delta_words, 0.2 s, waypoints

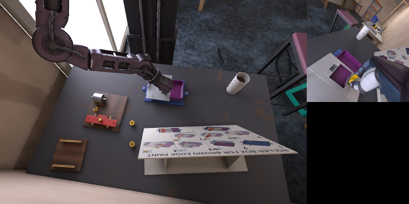R 44 624 348, -4 100 1, 99 4 -16, 6, tips 14 26 104, 14 53 105, 5 38 53, -9 36 47, -18 35 43. Base. Camera 694, -1 91 42, 100 1 0

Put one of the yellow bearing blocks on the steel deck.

R left 1 down 8 close 6t502523491i503478490m500500500r500500500l500500500
